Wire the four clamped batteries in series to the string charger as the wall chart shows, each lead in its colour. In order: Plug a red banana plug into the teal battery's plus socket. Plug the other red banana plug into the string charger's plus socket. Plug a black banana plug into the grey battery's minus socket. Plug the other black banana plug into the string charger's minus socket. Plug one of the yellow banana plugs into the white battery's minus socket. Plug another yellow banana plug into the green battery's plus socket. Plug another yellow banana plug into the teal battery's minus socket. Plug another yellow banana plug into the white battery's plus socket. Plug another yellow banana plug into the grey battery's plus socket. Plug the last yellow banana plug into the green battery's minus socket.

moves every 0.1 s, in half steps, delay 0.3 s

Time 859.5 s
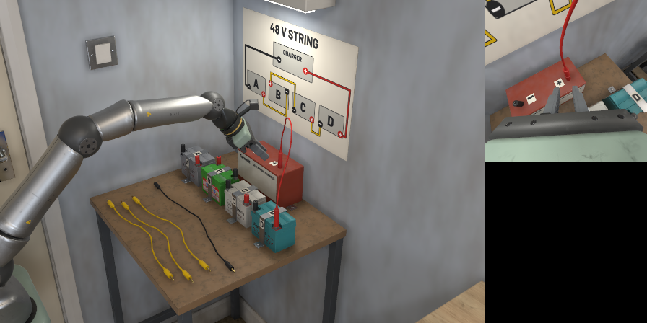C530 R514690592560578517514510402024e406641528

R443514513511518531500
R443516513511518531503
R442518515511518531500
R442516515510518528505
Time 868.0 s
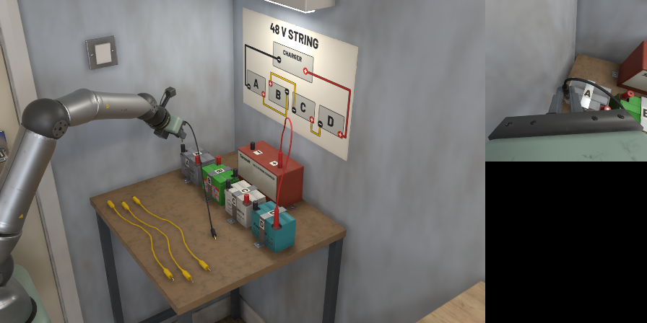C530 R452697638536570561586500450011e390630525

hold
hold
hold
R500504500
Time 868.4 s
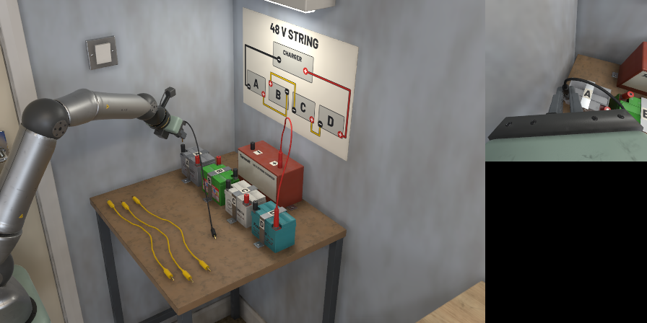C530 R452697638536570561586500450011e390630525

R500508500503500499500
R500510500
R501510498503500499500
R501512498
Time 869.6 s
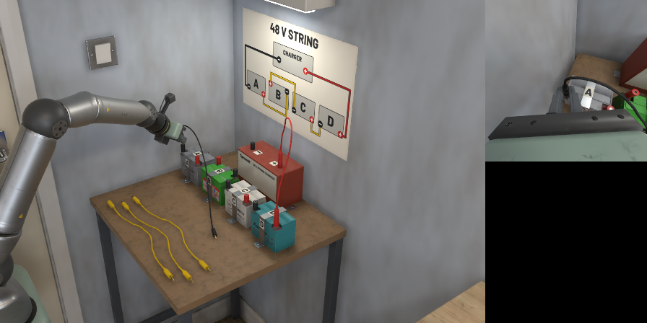C530 R452702638536569563587500450011e391631526

R502524501497500503500
R502528501
R501528503495500502500
hold
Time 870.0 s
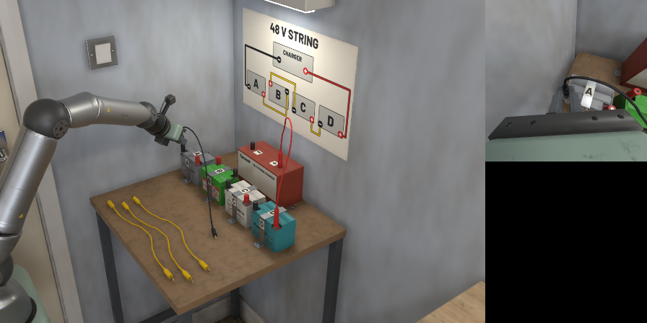C530 R452702638537569563586500450011e391631526

hold
R502518501
R500512500497500501500
R500508500
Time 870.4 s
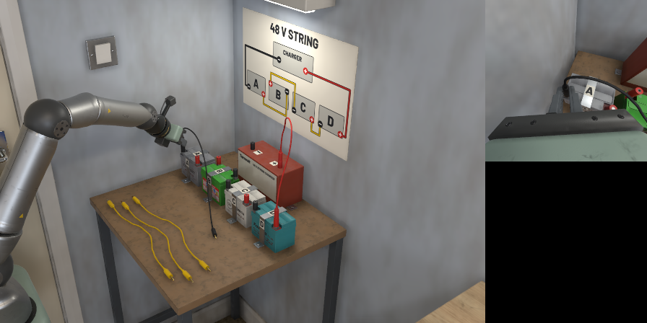C530 R452703638537569562586500450011e391631527

R500502500499500502500
R500498500500500500500
R500496500
hold
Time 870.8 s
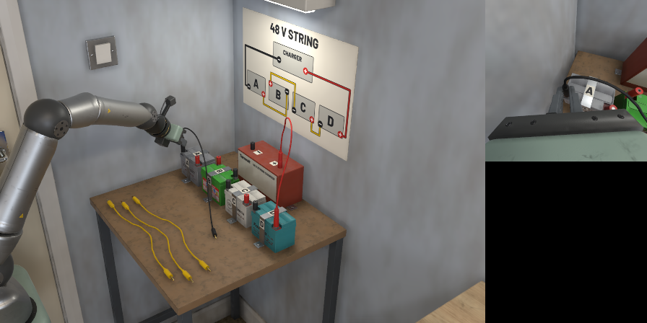C530 R452703638537569562586500450011e391631527

hold
R500496500500498500513
hold
hold
hold
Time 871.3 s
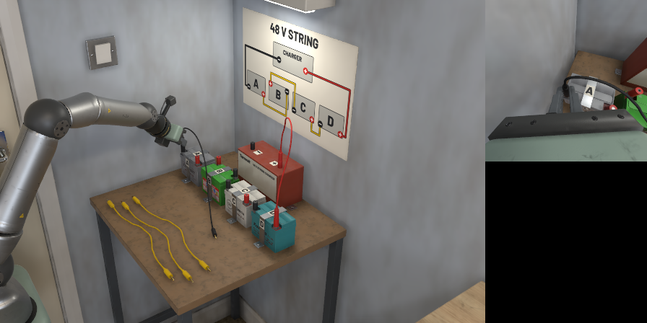C530 R452703638536570562586500450012e391631526

R498498490
R488492471496498500500
R484488455487494501500
R491490444476488501500
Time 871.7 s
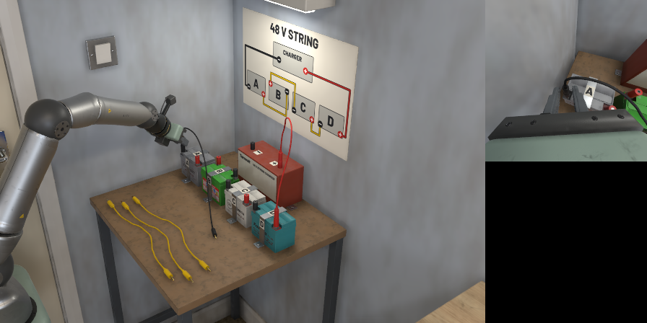C530 R452703638536569562587500450024e391631526

R501496440469484502500
R510502439466484503500
R516506440467484501500
R523508440467484501500
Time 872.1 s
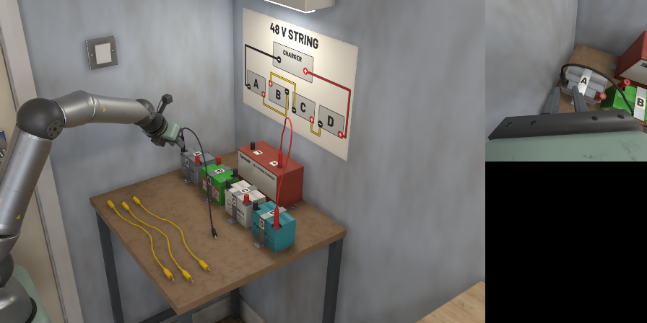C530 R449700627532577555590494456024e390628518

R524508443466484503503
R526512443466484503500
R527512444469484502505
R529512445469484502500
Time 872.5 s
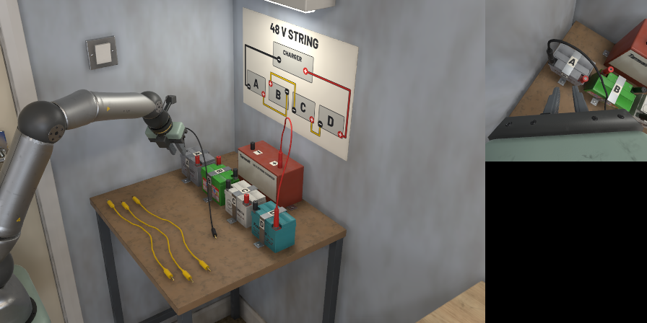C530 R453701614525590537595486471024e393629517

R529510445467484501506
R528512447467484501500e527518509
R528512447467484501505
R531512446467486501500
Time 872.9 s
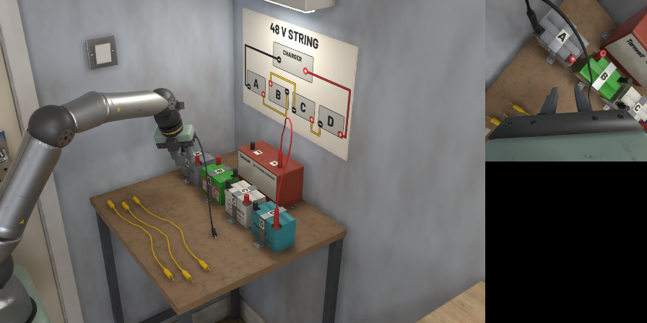C530 R458704603519596520597483485032e397631517

R528510449468484500506
R528510447468484500500
R528510447467484501505
R529512445467484501500
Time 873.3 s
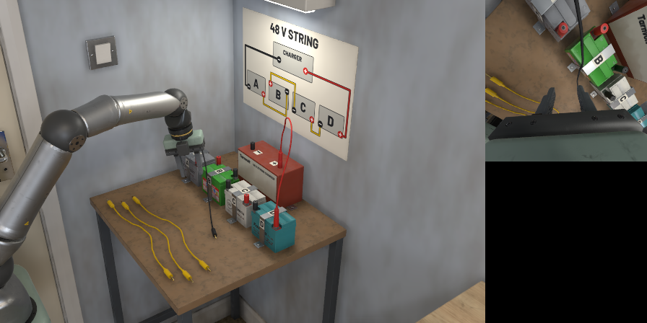C530 R465706589517598494599483503049e403636520

R528510447469484502506
R528510447469486502500
R528512447467484501505
R528510447468484500500
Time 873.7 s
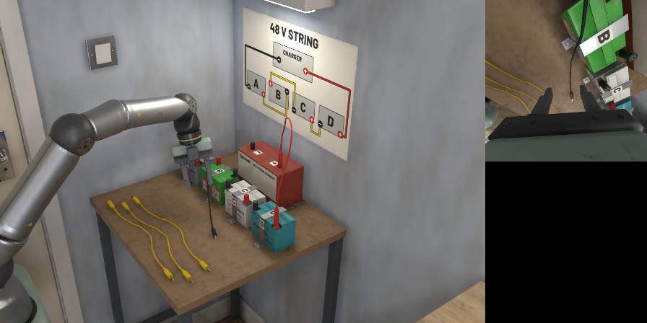C530 R472709577518594472597487520060e406639523

R527510451470486500500
R525508454474488500500
R518508466482492501500
R508504482
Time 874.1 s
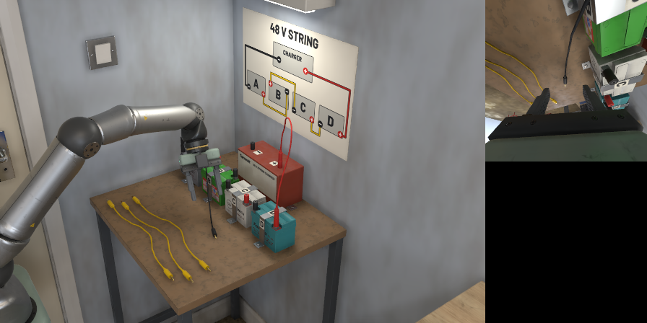C530 R478711565521585452594496533065e409642525

R502500496498498499500
R500498500
hold
R502508496498502499484
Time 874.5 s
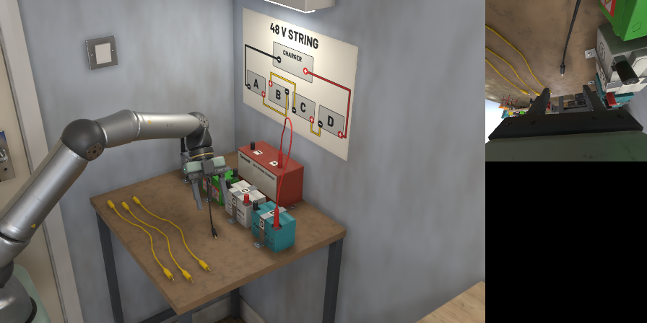C530 R481712559523580444592501538065e410643525

R503522488494502498500e510508498
R503538482491500496460
R504548476487500495500
R502554479485500494500
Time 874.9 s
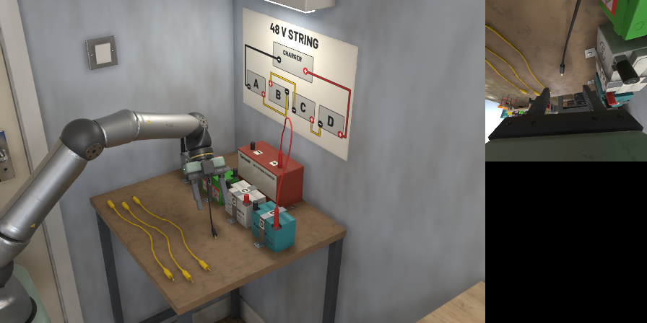C530 R481713558523579444592500538065e410643526

R501552483489500495500
R500542489493500497500
R502532496
R501522498
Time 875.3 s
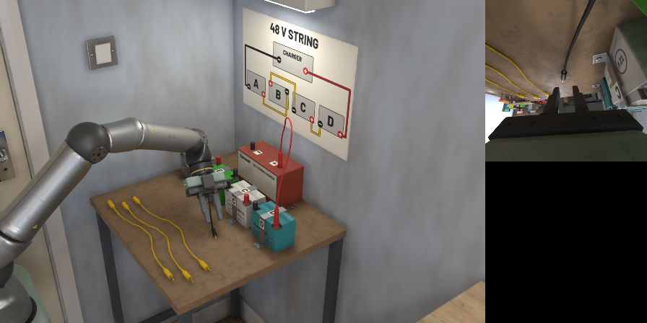C530 R482723554526573437592500538025e412646527

hold
hold
R500504500500500500475
hold
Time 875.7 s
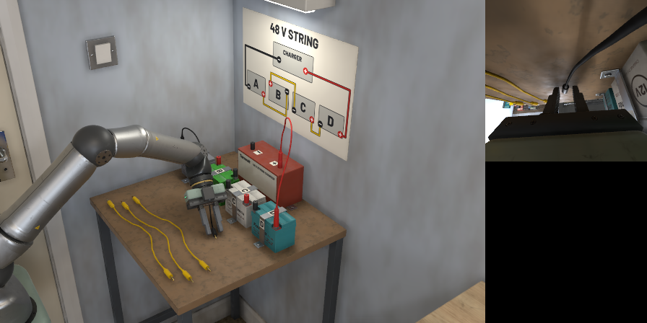C530 R482730552527570434592500538025e414649529

hold
hold
hold
hold
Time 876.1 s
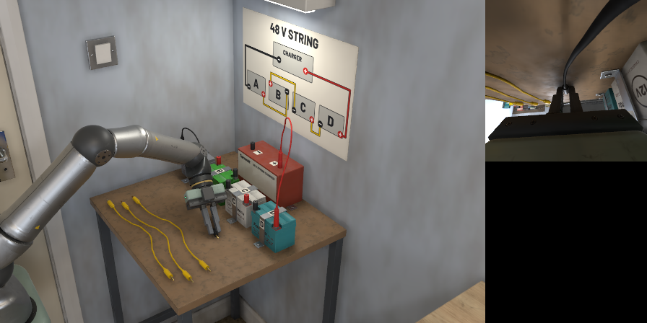C530 R482730552527570434592500538011e414649529

hold
R498478504507504499500
R498452510512508496500
R496434516519514495500
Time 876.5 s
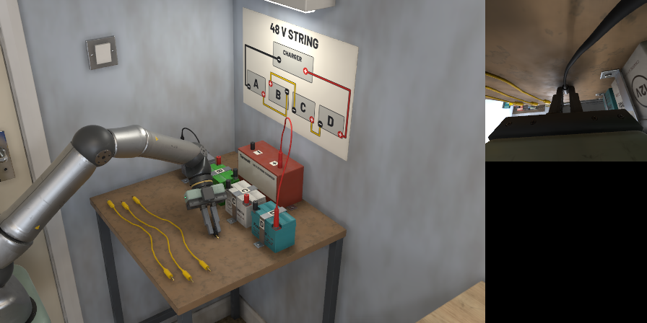C530 R482730552527570434592500538011e414649529

R496432520526518494500
R496430526530520491500
R493434534532520491500
R488440540531520493500
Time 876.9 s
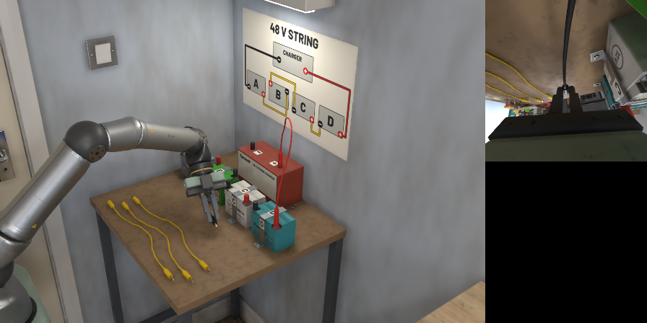C530 R481717555524578443596491528011e410643525

R486444544529520493500
R486450550530520491500e490488492
R485456552530520491500
R484462554529520493500
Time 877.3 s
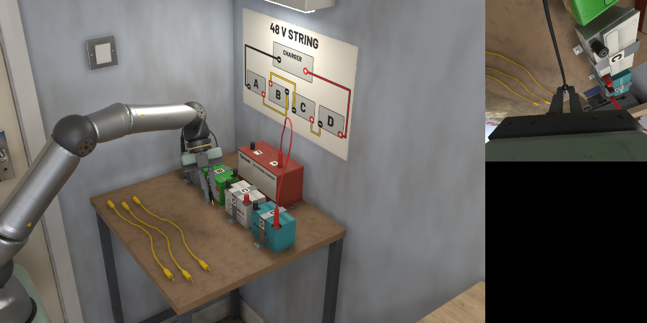C530 R479705563522587457598481512011e406639523

R481466557531520493500
R481468557532520491500
R483470558530520491500
R489472563530520491500
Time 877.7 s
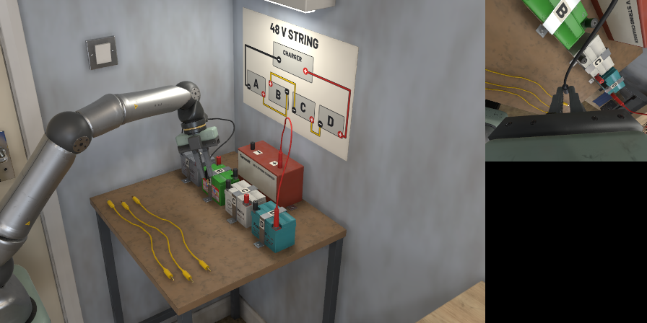C530 R475695576523594476596474488011e403636522

R498474562530520491500
R508478560529520493500
R514482560531520493500
R526486556532520491500
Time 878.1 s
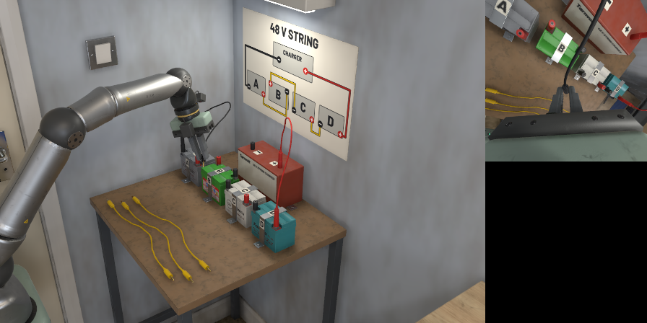C530 R473689588527596492591472470011e400635522

R536488554531518489500
R545496549530518491500
R550500542530520491500
R554500537532520491500
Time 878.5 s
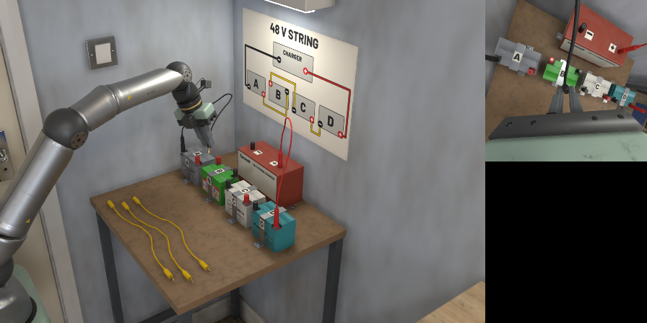C530 R478685601533594510583476450011e401636525

R555502536530520491500
R558504533531520489500
R557506534531520489500
R558504533530520491500
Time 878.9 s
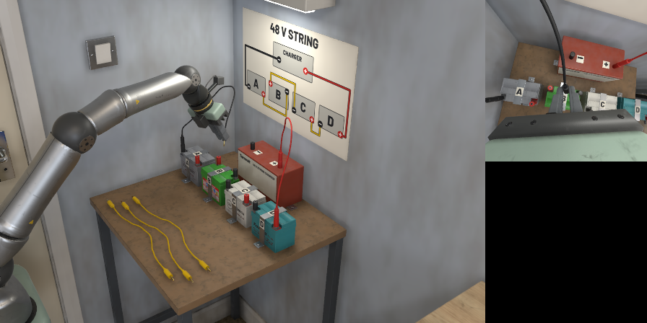C530 R491685611544586526571485431011e405641528

R553506533529518493500
R549506529525514493500
R539504525516510493500
R524502514508506497500
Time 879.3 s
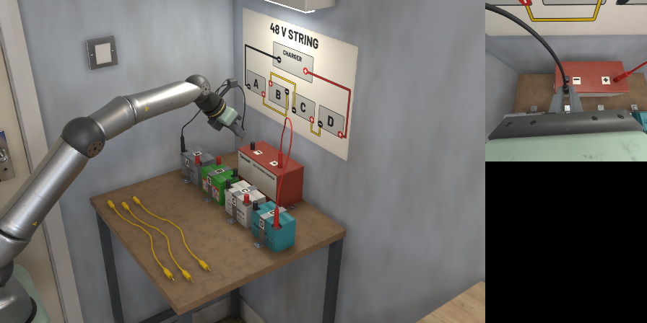C530 R503686619554575537558498419011e409646531

hold
hold
hold
hold
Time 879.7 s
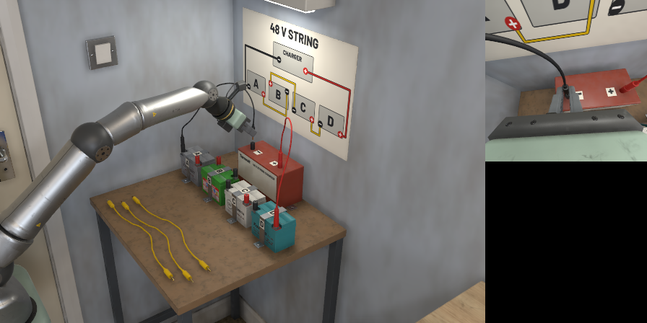C530 R509686622558571540554503416011e411650534

hold
hold
hold
R500504500499498497500
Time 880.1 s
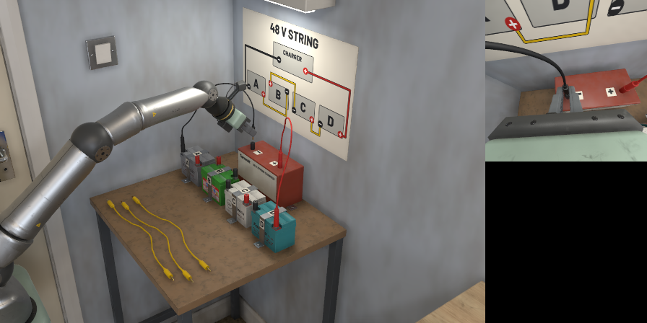C530 R509686622558571540554503416011e411649534

R500508500
R500510500499498497500
R500510500
R500510500
R500510500
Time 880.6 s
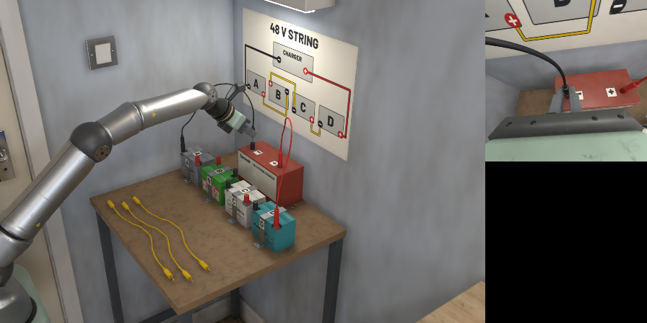C530 R509688622559570540556501417011e411649534

R500510500
R500512500
R500514500499498502500
R502516501e510508498
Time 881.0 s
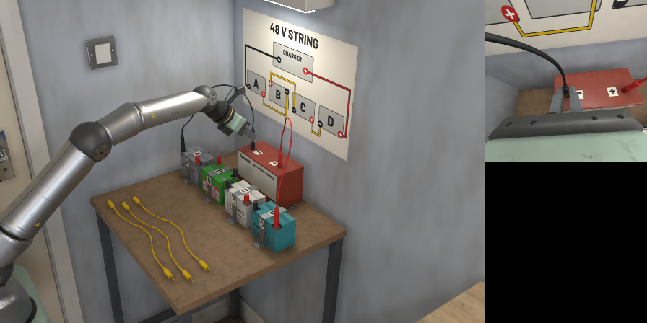C530 R509690622559570540556501417011e411649534

R502520501497500503500e509510499
R500516500
R502520501
R502524501498500504500
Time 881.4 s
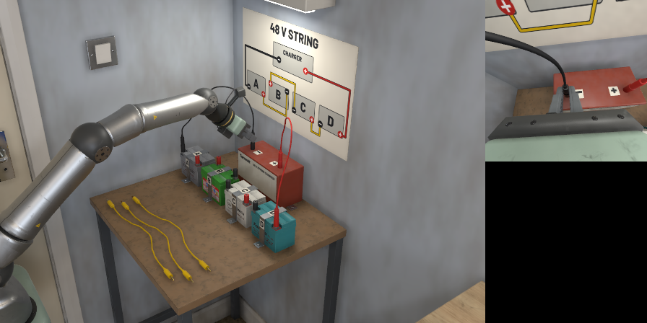C530 R509691622558570540556501417011e412649533

R502528501
R502532501496500505500
R502530501
hold
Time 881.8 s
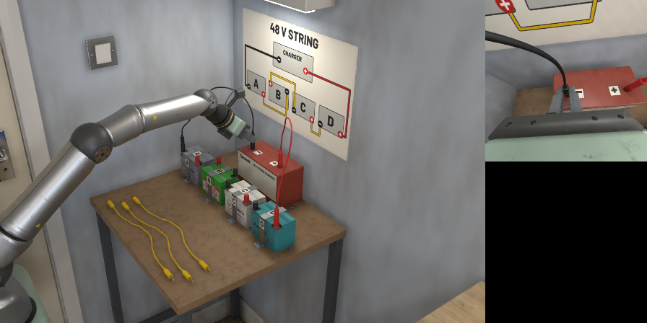C530 R509692622559570541556501417011e412649533

R502526501
R502522501
R502516501498500504500
R502510501
R502506501
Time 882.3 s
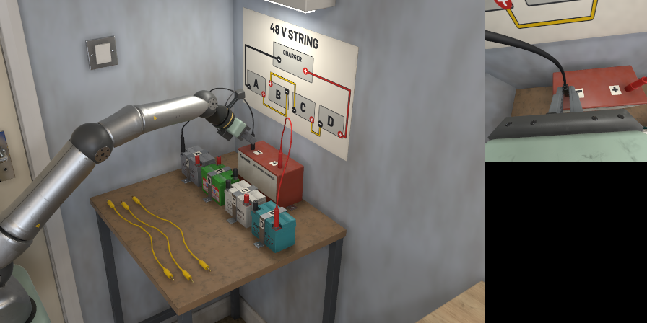C530 R509693622559570541556501417011e412649533

R500500500500500500500
R500498500
hold
hold
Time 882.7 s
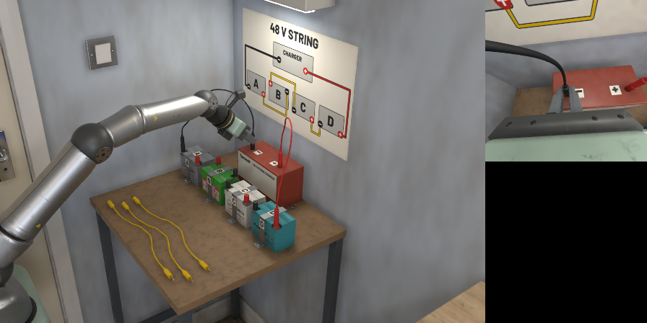C530 R509693622558571540556501417011e412649533

R500496500500500500513
hold
hold
hold
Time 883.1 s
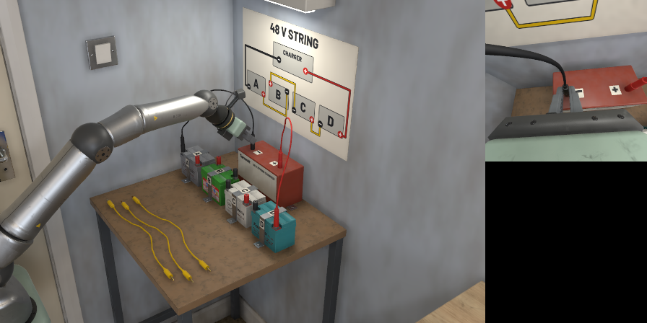C530 R509693622558571540556501417013e412649533

R493500495501502503500
R476492484501506507500
R461488475502510512500
R451490473502514520500
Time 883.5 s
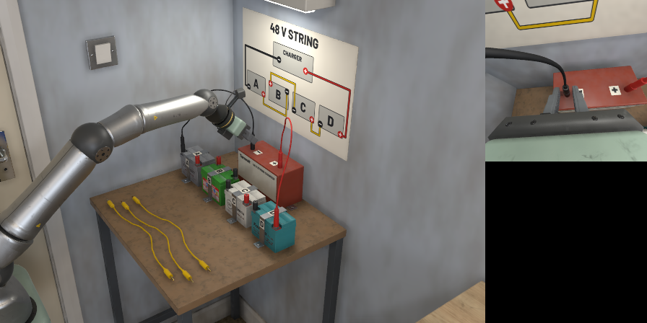C530 R508692622558571540556502417024e412649533

R448498474503518529500
R447504476504522532500
R446508478504522532500
R446510480504520532500
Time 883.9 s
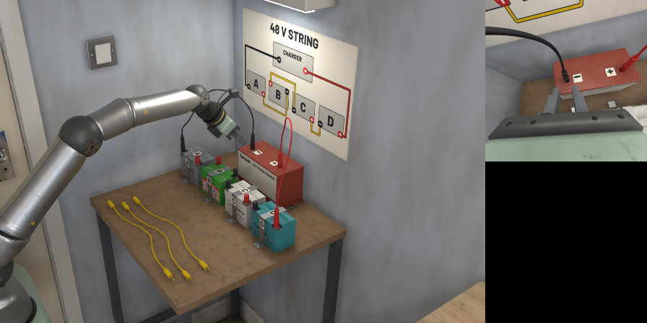C530 R498691616551578536546511412024e406642529

R446512480504522532500
R447512480505522530500
R447516480505520530504
R447516480504520532500
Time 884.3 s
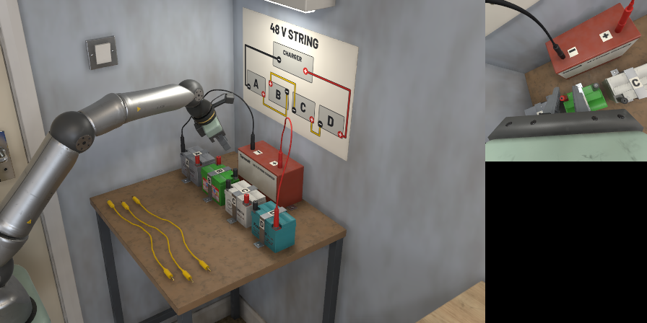C530 R487692612538586533529523407024e404639527

R447516482504522532507
R446516484504522532500e498492480
R447516482504520532504
R449518481504520532500
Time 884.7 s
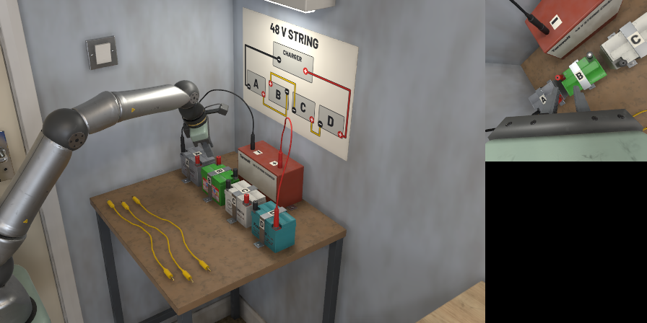C530 R475696608522592531506530405033e401636524

R449516483505522530505
R449516483505522530500
R449516483506520533505
R449516483506520533500
